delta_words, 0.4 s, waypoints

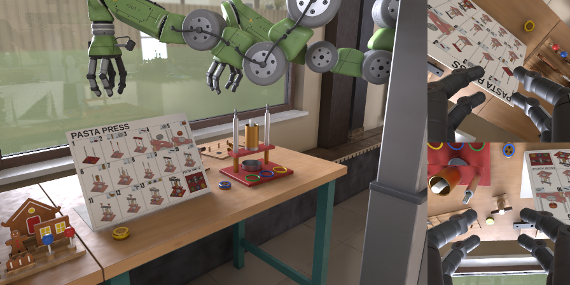R 30 155 1203, -14 97 18, -80 0 -61, 51, tips 18 -33 147, 18 33 147, -18 32 146, -18 -33 147. L -300 125 969, -1 100 0, -28 -1 -96, 34, tips 19 25 146, 18 -25 146, -18 -25 146, -18 25 147. Base. Camera 509, -1 28 96, 100 2 0

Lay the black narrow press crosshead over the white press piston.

R left 3 down 1 tipaway 0 close 1t500500500i500500500m500501500r500501499 L left 3 down 2 away 1 tipaway 0 close 1t500500500i500501500m500500500r500500500 B576544499
